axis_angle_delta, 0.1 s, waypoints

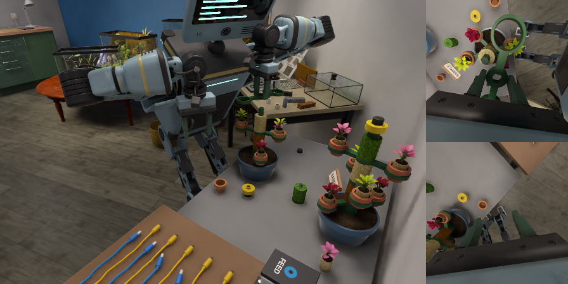R 382 -257 988, 1 0 -100, -32 -95 0, 63. L 350 51 1036, 0 0 -100, -99 13 0, 44. Base. Camera 1002 -637 1373, -71 50 -50, 59 81 -2

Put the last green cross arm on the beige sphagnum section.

right position: 0.0 0.0 0.0; rotation: 0.27 0.28 0.92 0.5
left position: 2.2 -1.6 -0.6; rotation: 0.74 -0.33 0.59 0.3; gripper: 3.6
base: 0.0 0.0 0.0
